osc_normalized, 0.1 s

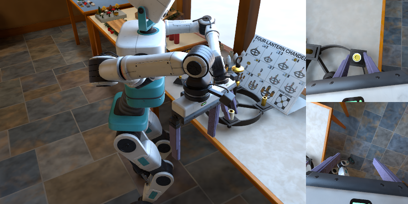R 234 -619 1145, 0 0 -100, -77 -64 0, 128. L 455 -142 864, 30 -30 -91, -71 -71 0, 50. Base. Camera 171 -1184 1701, -7 81 -59, 100 5 -5

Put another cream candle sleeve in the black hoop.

[0.000, 0.000, 0.000, 0.000, 0.000, 0.000, -1.00, -0.014, 0.016, 0.062, 0.000, 0.000, 0.000, 0.22, 0.000, 0.000, 0.000]
